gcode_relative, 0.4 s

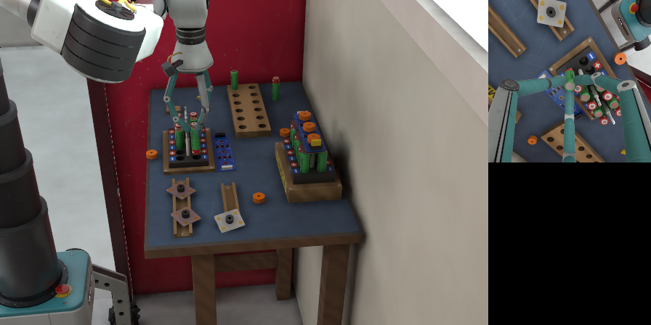R 451 -93 100, -1 0 -100, -38 93 0, 14, tips 0 -12 199, 11 7 199, -12 7 200. Camera 410 -1320 804, 10 83 -55, 99 -12 -1

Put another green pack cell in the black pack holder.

G91 G1 X0.0 Y0.4 Z-1.3 A0.0 B0.0 C0.0 S0.4
